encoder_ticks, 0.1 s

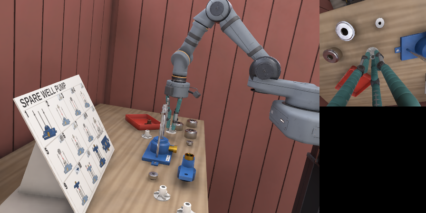R joints 19 -2 40 118 -6 26 -53, 529 -141 60, 0 0 -100, -50 87 0, 17. Torso joints 801. Base. Camera 461 1018 410, 11 -97 -23, -98 -14 13
2259,2022,2500,3387,1981,2345,1440,17,801,0,0,2048

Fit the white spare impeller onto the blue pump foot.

2262,2016,2409,3375,1946,2468,1413,13,802,0,0,2048
